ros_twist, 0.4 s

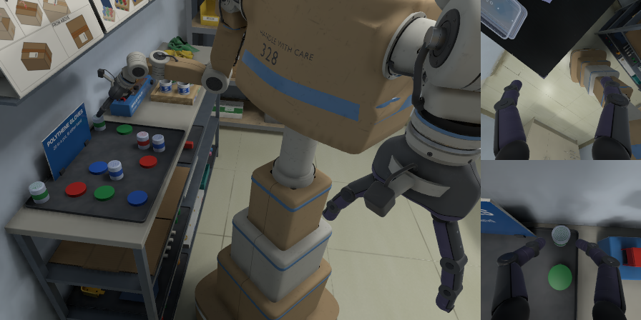R 324 -652 92, 46 -44 -77, -69 -72 0, 49, tips 0 -33 146, 0 32 147. L 349 397 418, 0 0 -100, 0 -100 0, 126, tips 0 75 146, 0 -74 147. Base. Camera 638 462 722, -53 -58 -62, -77 63 6

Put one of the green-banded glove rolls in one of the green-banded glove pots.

right_twist: {linear: {x: 0.036, y: -0.033, z: -0.004}, angular: {x: -0.01, y: 0.01, z: 0.02}}
right_gripper: {position: 0.049}
right_thumb: {thumb_x: 0.000, thumb_y: 0.000, thumb_z: 0.000}
right_index: {index_x: 0.000, index_y: 0.000, index_z: 0.000}
left_twist: {linear: {x: -0.001, y: 0.000, z: 0.000}, angular: {x: 0.00, y: 0.00, z: 0.00}}
left_gripper: {position: 0.126}
left_thumb: {thumb_x: 0.000, thumb_y: 0.000, thumb_z: 0.000}
left_index: {index_x: 0.000, index_y: 0.000, index_z: 0.000}
cmd_vel: {linear: {x: 0.000, y: 0.000}, angular: {z: 0.000}}
